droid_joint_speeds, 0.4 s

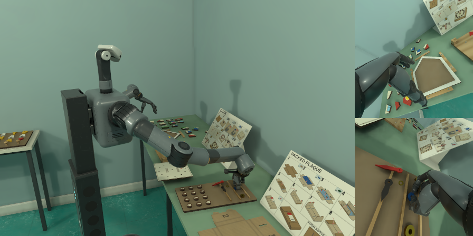R joints 30 59 -37 68 102 -56 -64, 590 -400 15, 1 0 -100, 56 83 0, 1, tips 17 34 108, 25 58 109, 6 44 75, -13 40 67. L joints -12 53 25 116 61 -76 0, 474 496 214, 0 -1 -100, -100 9 0, 96, tips 17 13 122, 29 -106 123, 6 -107 125, -18 -107 121. Torso joints 707. Base. Camera -281 -1332 830, 46 83 -32, 87 -49 -2

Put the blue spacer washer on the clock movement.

[0.04, -0.01, 0.02, -0.05, 0.04, -0.12, -0.14, 0.85, 0.000, -0.027, 0.002, 0.003, 0.030, 0.000, 0.000, 0.000, 0.000, 0.000, 0.000, 0.000, 0.00, 0.00, 0.00, 0.00, 0.00, 0.00, 0.00, 0.00, 0.000, 0.000, 0.000, 0.000, 0.000, 0.000, 0.000, 0.000, 0.000, 0.000, 0.000, 0.000, 0.000, 0.000, 0.000, 0.000]
